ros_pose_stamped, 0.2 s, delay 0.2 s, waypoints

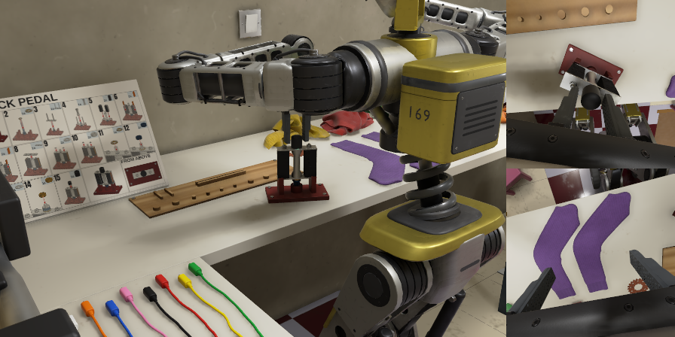R 300 -291 1052, 0 0 -100, 0 100 0, 110. L 306 56 973, 0 0 -100, -32 -95 0, 36. Base. Camera -619 805 1347, 78 -52 -36, -57 -82 -3
right_pose: {position: {x: 0.2995, y: -0.2910, z: 1.0524}, orientation: {x: 0.000, y: -1.000, z: 0.000, w: 0.000}}
right_gripper: {position: 0.1100}
left_pose: {position: {x: 0.3063, y: 0.0560, z: 0.9733}, orientation: {x: -0.987, y: 0.161, z: 0.001, w: 0.000}}
left_gripper: {position: 0.0358}
base: {forward: 0.0000, left: 0.0000, turn_left: 0.000}

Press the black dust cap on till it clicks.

right_pose: {position: {x: 0.2996, y: -0.2915, z: 1.0524}, orientation: {x: 0.000, y: -1.000, z: 0.000, w: 0.000}}
left_pose: {position: {x: 0.3069, y: 0.0550, z: 0.9942}, orientation: {x: -0.987, y: 0.161, z: 0.000, w: 0.000}}
base: {forward: -0.0001, left: -0.0001, turn_left: 0.000}
